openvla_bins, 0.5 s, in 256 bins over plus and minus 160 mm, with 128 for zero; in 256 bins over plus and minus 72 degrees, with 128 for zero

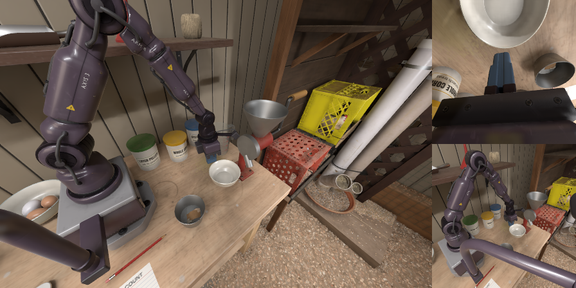R -19 59 565, 9 78 61, 38 55 -75, 0. Camera 537, 0 -77 -63

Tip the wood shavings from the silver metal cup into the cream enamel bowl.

133 137 147 129 128 128 0
